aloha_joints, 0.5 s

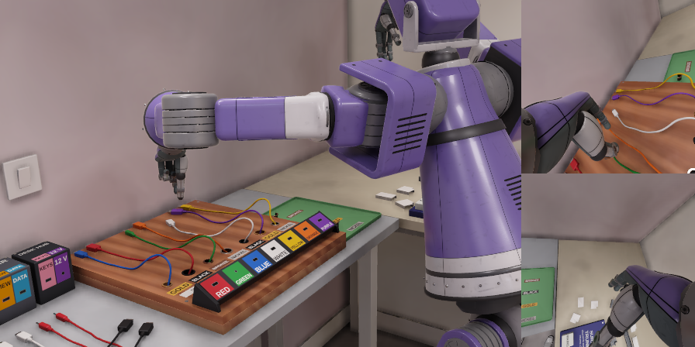R joints 135 27 -96 18 -90 106 -171, 561 -368 437, -44 18 -88, 83 -29 -47, 96, tips 15 -12 123, 21 106 124, 4 106 125, -13 107 122. L joints 120 71 -112 97 83 -43 16, 536 342 177, 0 0 -100, -97 25 0, 16, tips 15 -25 124, 15 -68 125, 6 -44 74, -10 -41 66. Torso joints 489. Base. Camera -768 949 645, 80 -52 -29, -55 -83 -5
[2.093, 1.234, -1.950, 1.696, 1.443, -0.749, 0.281, 0.17, 0.015, -0.025, 0.124, 0.015, -0.068, 0.125, 0.006, -0.044, 0.074, -0.010, -0.041, 0.066, 2.353, 0.474, -1.672, 0.306, -1.563, 1.846, -2.977, 1.00, 0.015, -0.012, 0.123, 0.021, 0.106, 0.124, 0.004, 0.106, 0.125, -0.013, 0.107, 0.122, 0.489, 0.000, 0.000, 0.000]

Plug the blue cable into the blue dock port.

[2.093, 1.231, -1.950, 1.696, 1.441, -0.750, 0.285, 0.17, 0.015, -0.025, 0.124, 0.015, -0.068, 0.125, 0.006, -0.044, 0.074, -0.010, -0.040, 0.066, 2.350, 0.454, -1.675, 0.261, -1.566, 1.844, -3.003, 1.00, 0.015, -0.012, 0.123, 0.021, 0.106, 0.124, 0.004, 0.106, 0.125, -0.013, 0.107, 0.122, 0.489, 0.001, 0.073, -0.001]
